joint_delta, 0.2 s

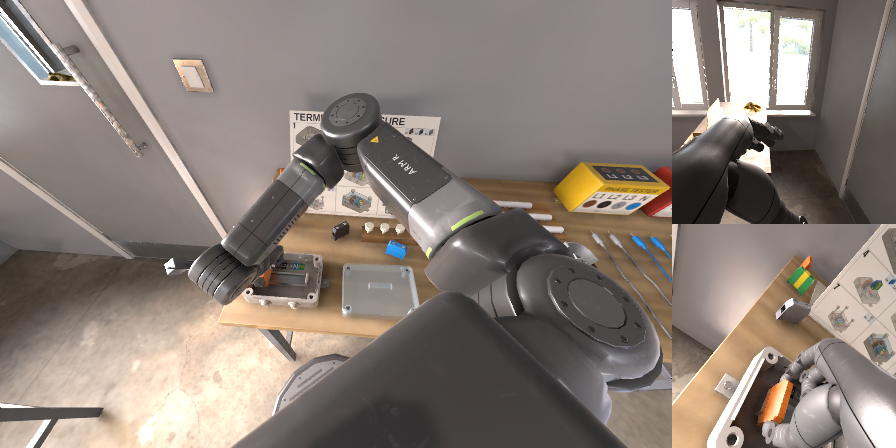R joints 93 9 -113 115 62 -99 146, 371 -31 48, 0 0 -100, 80 -60 0, 27, tips 15 18 124, 15 75 125, 6 45 62, -10 43 56, -22 42 51. L joints 76 122 -30 139 75 -71 102, 294 446 448, 74 -9 -66, -40 -86 -33, 96, tips 15 12 123, 21 -106 124, 4 -106 125, -13 -107 122, -28 -104 102. Torso joints 348. Base. Head -32 50. Camera 58 -38 554, 53 -34 -78, -54 -84 1

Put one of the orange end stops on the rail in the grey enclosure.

R497501497498497503499485t503527494i503473493m500500500r500500500l501499501 L499500501500500500500500 B500500500
